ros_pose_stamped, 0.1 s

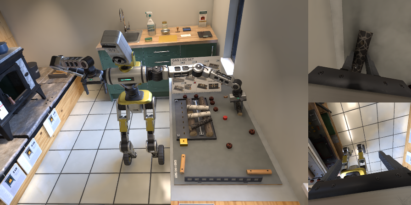R 303 -157 340, 0 0 -100, 0 -100 0, 110. L 142 820 30, 3 20 -98, -16 -97 -21, 33. Base. Camera 1377 326 1037, -80 -9 -60, -4 100 -9
right_pose: {position: {x: 0.3035, y: -0.1572, z: 0.3398}, orientation: {x: -1.000, y: 0.000, z: 0.000, w: 0.000}}
right_gripper: {position: 0.1100}
left_pose: {position: {x: 0.1417, y: 0.8199, z: 0.0305}, orientation: {x: -0.991, y: 0.080, z: -0.008, w: 0.104}}
left_gripper: {position: 0.0333}
base: {forward: 0.0000, left: 0.0000, turn_left: 0.000}

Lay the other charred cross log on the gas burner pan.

right_pose: {position: {x: 0.3034, y: -0.1572, z: 0.3398}, orientation: {x: -1.000, y: 0.000, z: 0.000, w: 0.000}}
left_pose: {position: {x: 0.1417, y: 0.8199, z: 0.0385}, orientation: {x: -0.991, y: 0.079, z: -0.009, w: 0.104}}
left_gripper: {position: 0.0000}
base: {forward: -0.0002, left: 0.0000, turn_left: 0.000}
